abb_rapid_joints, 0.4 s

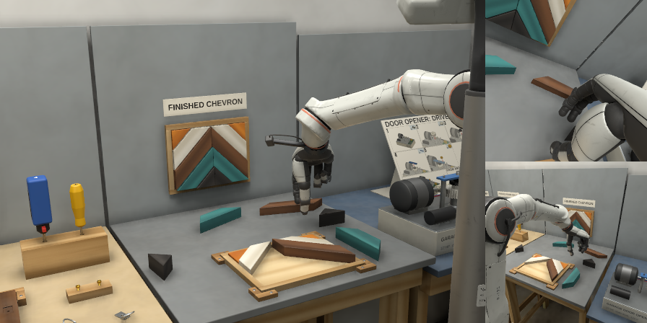R joints -27 8 99 -46 52 41, 641 225 81, 4 0 -100, 99 -16 4, 51, tips 22 30 177, 34 102 178, 9 102 178, -14 57 94, -30 55 84. Torso joints 324. Base. Camera -673 541 533, 96 -11 -24, -12 -99 -3
MoveAbsJ [-27.4,7.6,99.5,-46.1,51.6,41.1], vmax, fine, tool0;
g_MoveTo 50.9;
Set_thumb [21.5,30.0,176.8];
Set_index [33.8,102.3,178.4];
Set_middle [8.9,102.3,178.2];
Set_ring [-14.2,57.3,93.5];
Set_little [-30.3,55.2,84.4];
Set_torso [324.3];
Set_base [0.0,0.0,0.0];

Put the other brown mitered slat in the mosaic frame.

MoveAbsJ [-19.1,22.5,80.7,-30.9,47.2,16.8], vmax, fine, tool0;
g_MoveTo 51.1;
Set_thumb [21.7,29.9,177.2];
Set_index [33.8,102.3,178.3];
Set_middle [8.9,102.4,178.2];
Set_ring [-14.3,57.5,93.5];
Set_little [-30.2,55.5,83.9];
Set_base [0.0,-0.1,0.0];
